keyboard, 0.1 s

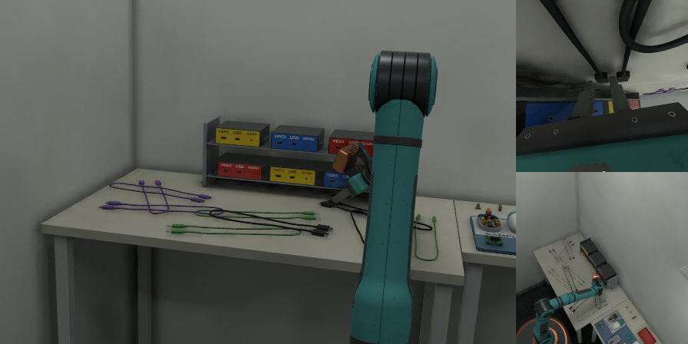R 255 540 1835, -55 65 52, -61 11 -78, 25. Camera 565, 1 25 97, 100 -4 0

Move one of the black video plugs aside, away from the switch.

> f1 w1
